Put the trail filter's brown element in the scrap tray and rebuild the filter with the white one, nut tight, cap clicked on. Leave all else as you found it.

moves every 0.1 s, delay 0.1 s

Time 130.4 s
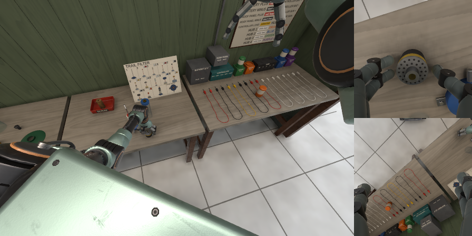C554 R556549362500600500407500536126t500425646i512574647m488574647e556516286 L449708368500600500400500503057t500538645i512464647m488464647e436621294

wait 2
Lt500496500i500504500m500504500
L501499499t500488500i500512500m500512500
Lt500488500i500513500m500512500
Lt500489500i500512499m500511499
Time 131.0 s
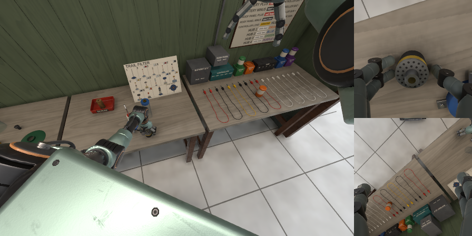C554 R556549362500600500407500536126t500425646i512574647m488574647e556516286 L449709368500600500400500503050t500534645i512467647m488467647e437621294

Lt500498499i500502499m500502499
Lt500493497i500505497m500504498
Lt500487496i500509497m500508498
Lm500508498
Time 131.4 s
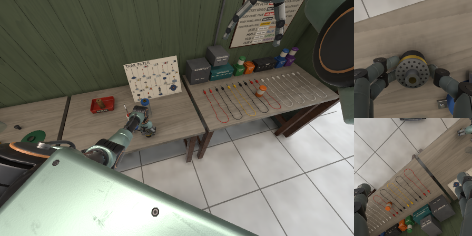C554 R556549362500600500407500536126t500425646i512574647m488574647e556516286 L449709368500600500400500503039t500529645i512472647m488473647e437621294

L500497499t500487497i500510498m500510498
L500492499i500511498
L500485499
L500474498500499500500
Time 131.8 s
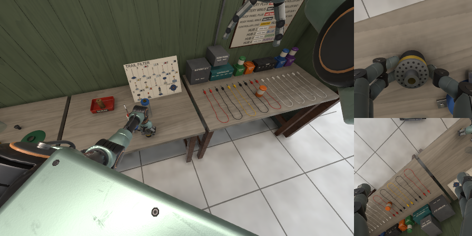C554 R556549362500600500407500536126t500425646i512574647m488574647e556516286 L449708368500600500400500503038t500528645i512472646m488473646e436621294

L500464498500498500500
L498455500500496501500
L496449502500496500500
L492446505500496500500
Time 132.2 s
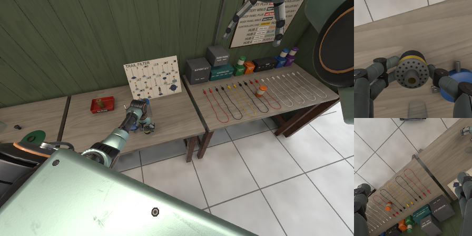C554 R556549362500600500407500536126t500425646i512574647m488574647e556516286 L448695368500600500400500500038t500528645i512473647m488473646e432622291

L488449507500495500500
L483451511500495500500
L478453513499496500500
L475457516499496500500
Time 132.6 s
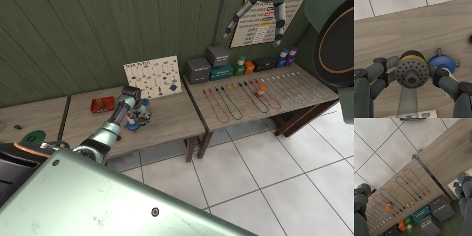C554 R556549362500600500407500536126t500425646i512574647m488574647e556516286 L443673372500600501400500493038t500528645i512473647m488473646e423618294

L472458519500495500500
L470460519500495500500
L468461519500496500500
L468463519500496500500
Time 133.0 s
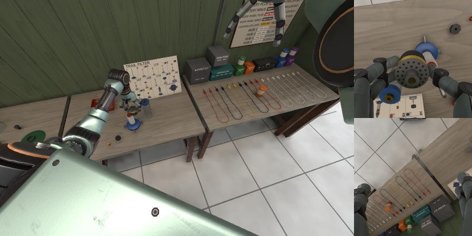C554 R556549362500600500407500536126t500425646i512574647m488574647e556516286 L432656379500600500401500487038t500528645i512473647m488473646e415609302

L469466519500496500500
L478487514500496500500
L487506508500496501500
L495514503
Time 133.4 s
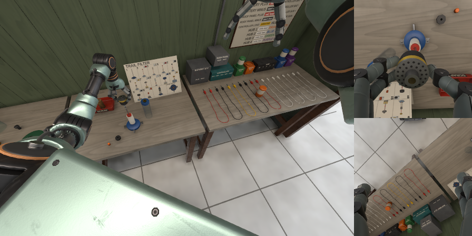C554 R556549362500600500407500536126t500425646i512574647m488574647e556516286 L419645387501600500402501481038t500528645i512473647m488473646e411600309

L499510500
L501504498501500500500
hold
hold
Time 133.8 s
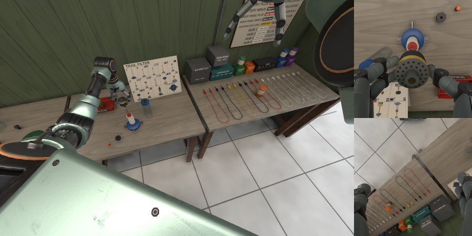C554 R556549362500600500407500536126t500425646i512574647m488574647e556516286 L418649388500600500402500479038t500528645i512473647m488473646e412601309

L500499498
hold
L501501499
L501503499
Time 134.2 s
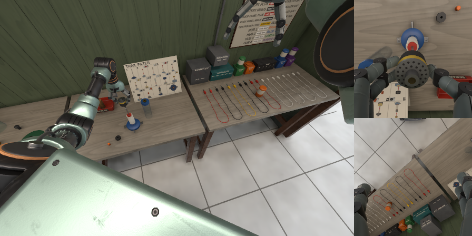C554 R556548362500600500407500536126t500425646i512574647m488574647e556516286 L418650388500600500402500479038t500528645i512473647m488473646e412601309

L501503499
L500502498
L500502498
L500502498
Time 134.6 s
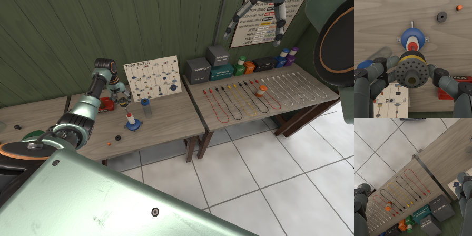C554 R556549362500600500407500536126t500425646i512574647m488574647e556516286 L418651389500600500402500479038t500528645i512473647m488473646e413601309

L501501498
hold
hold
hold
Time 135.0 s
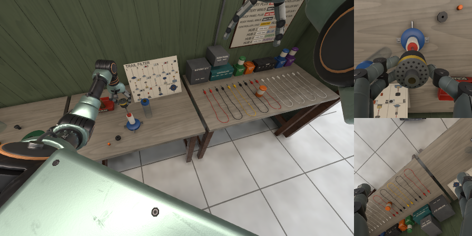C554 R556549362500600500407500536126t500425646i512574647m488574647e556516286 L418653388500600500402500479038t500528645i512473647m488473646e413601309

L500506498
L500515498
L500520498500500499500
L501520499
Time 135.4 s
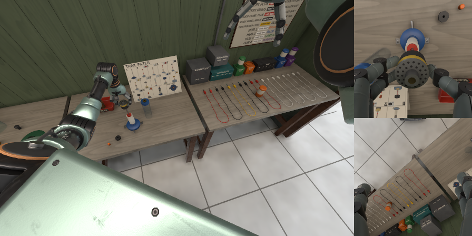C554 R556548362500600500407500536126t500425646i512574647m488574647e556516286 L418657388500600500402500479038t500528645i512473647m488473646e414602308

L501524499
L501529498
L500530498
L501527498
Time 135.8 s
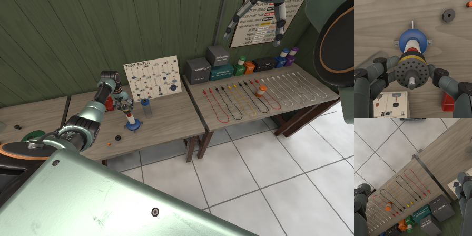C554 R556549362500600500407500536126t500425646i512574647m488574647e556516286 L418669388501600500402501479038t500528645i512473647m488474646e417604308

L501520499
L501513498
L500505498
hold
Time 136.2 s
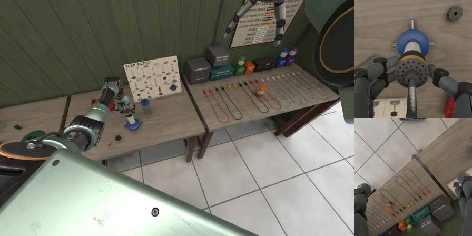C554 R556549362500600500407500536126t500425646i512574647m488574647e556516286 L418677388501600500402501479038t500528645i512473647m488474646e420605309

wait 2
Lt500490497i500508498m500507498
Lt500497499i500503499m500502499
Lt500501500i500499500m500499500
Lt500502500i500498500m500498500
Lt500503500i500497500m500497500
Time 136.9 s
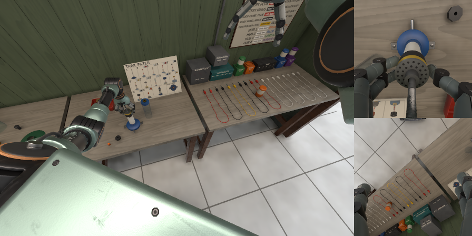C554 R556549362500600500407500536126t500425646i512574647m488574647e556516286 L418677389501600500402501479040t500529645i512471647m488472646e420605309

Lt500504500i500496500m500496500
Lt500506500i500494500m500494500
Li500496500
hold
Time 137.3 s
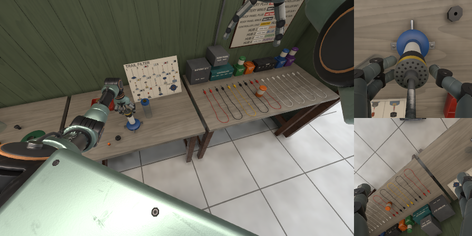C554 R556549362500600500407500536126t500425646i512574647m488574647e556516286 L418677388501600500402501479050t500534645i512467647m488468646e420605309

hold
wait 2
L501488499t500508500i500491500m500491500
L501478499t500509500i500490500
L500471498i500492500m500492500
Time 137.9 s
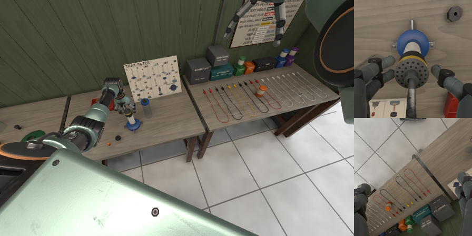C554 R556549362500600500407500536126t500425646i512574647m488574647e556516286 L418676388501600500402501479056t500537645i512464647m488464646e420605309

L501469498501500500500
L506467502505502500500
L513467507510504501500
L524476515513506501500
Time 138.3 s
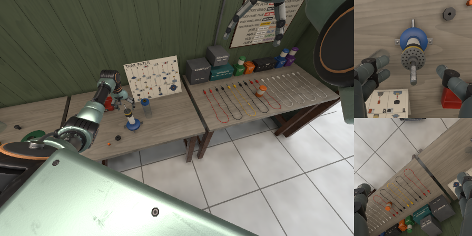C554 R556549362500600500407500536126t500425646i512574647m488574647e556516286 L419664389501600503402501480071t500545645i512457647m488457646e415604307

L533487522513506501500
L538494526512506501500
L539496528513506502500
L536501526514506502500
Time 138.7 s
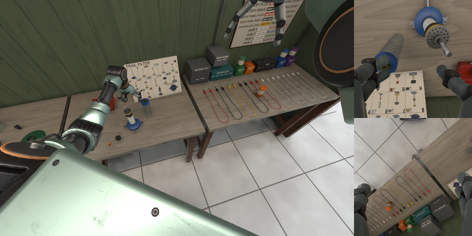C554 R556548362500600500407500536126t500425646i512574647m488574647e557516286 L431657399500598521401502489071t500545645i512457647m488457646e420607307

L532508522514505502500
L520514512511504502500
L510517504509504501500
L503512500
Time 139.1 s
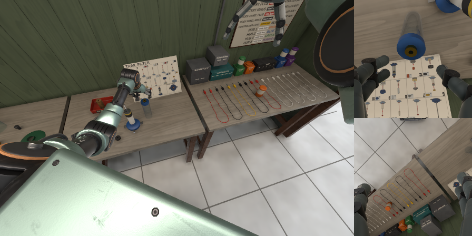C554 R556549362500600500407500536126t500425646i512574647m488574647e556516286 L443660409499592538400500497071t500545645i512457647m488457646e430610307

L501504499
hold
hold
R502500496 L501512499
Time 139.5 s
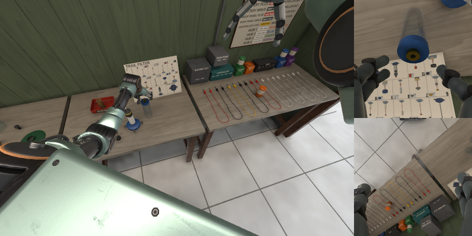C554 R556548362500600500407500536126t500425646i512574647m488574647e556516286 L444664409500591542400500499071t500545645i512457647m488457646e430612306

L500526498501500501500
L500532498
L500528498
L500520499
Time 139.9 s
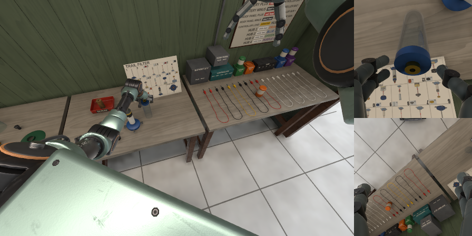C554 R556548362500600500407500536126t500425646i512574647m488574647e556516286 L444673409499591542400500499071t500545645i512457647m488457646e432613305

L500513498
L501506498
hold
hold
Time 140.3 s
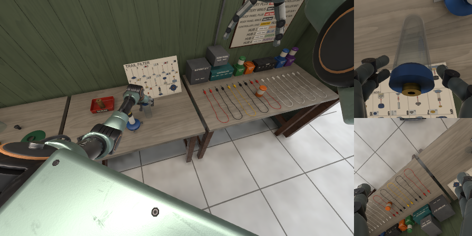C554 R556549362500600500407500536126t500425646i512574647m488574647e556516286 L443680409499590543400500499071t500545645i512457647m488457646e434613306

hold
Lt500491500i500508500m500509500
Lt500487500i500512500m500512500
Lt500488500i500512500m500512500
Lt500497500i500503500m500502500
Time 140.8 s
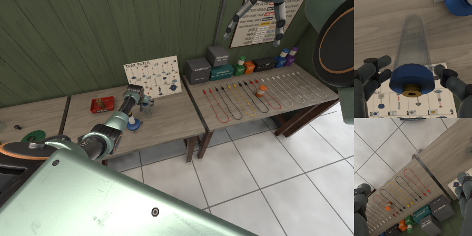C554 R556548362500600500407500536126t500425646i512574647m488574647e556516286 L444680409499590543400500499059t500538645i512462647m488462646e434613306

Lt500496499i500502499m500502499
Lt500489498i500507499m500507499
Lt500483497i500512498m500512498
Lt500485497
L500495498t500483496i500515497m500514498
L501489498
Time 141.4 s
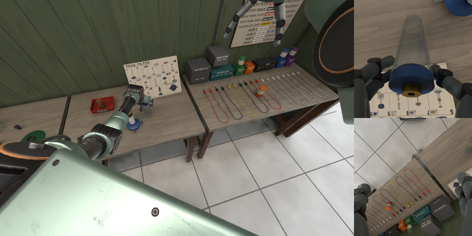C554 R556548362500600500407500536126t500425646i512574647m488574647e556516286 L443680409499590543400500499051t500534645i512465647m488466646e434613306

L501477499500499500500
L501465499500498500500
L500452498500497500500
L500444498500497500500
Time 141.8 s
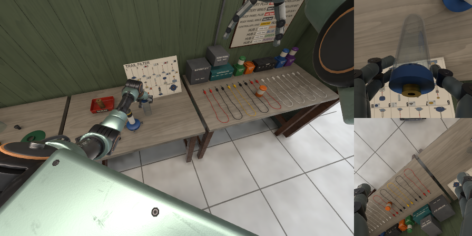C554 R556548362500600500407500536126t500425646i512574647m488574647e556516286 L444670409498591542400500497051t500534645i512465646m488466647e432613305

L498440497500496500500
L495440494500496500500
L490442489499496500500
L484444485499496500500
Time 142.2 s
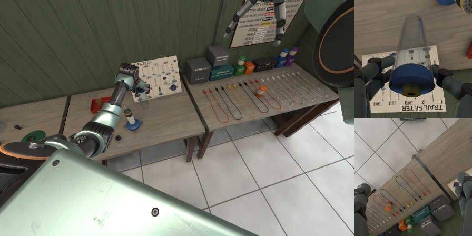C554 R556548362500600500407500536126t500425646i512574647m488574647e556516286 L442646408496590542400499492051t500534645i512465646m488466647e427610306

L478449480500496500500
L472452476500496500500
L468458472499496499500
L466459470499496499500
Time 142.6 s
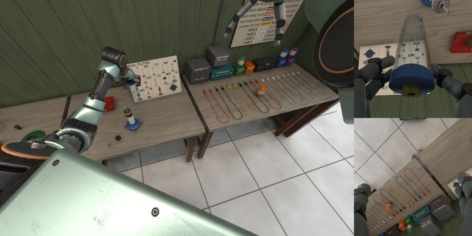C554 R556548362500600500407500536126t500425646i512574647m488574647e556516286 L432626399494591542401500486051t500534645i512465646m488466647e414605306

L467472471500496500500
L471491474500495500500
L479511481499496500500
L491526490
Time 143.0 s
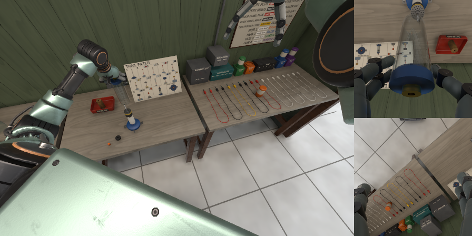C554 R556548362500600500407500536126t500425646i512574647m488574647e557516286 L420618389491591541402500479051t500534645i512465646m488467647e392591299

L499533497
L501533499
L500523498
L500510497
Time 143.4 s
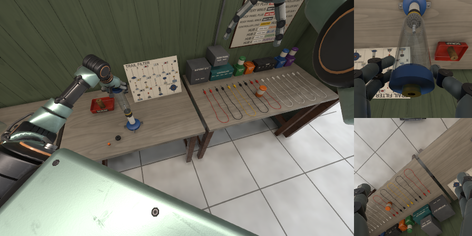C554 R557549362500600500407500536126t500425646i512574647m488574647e557516286 L418632388491591540402499479051t500534645i512465646m488467647e390593294

hold
hold
hold
hold
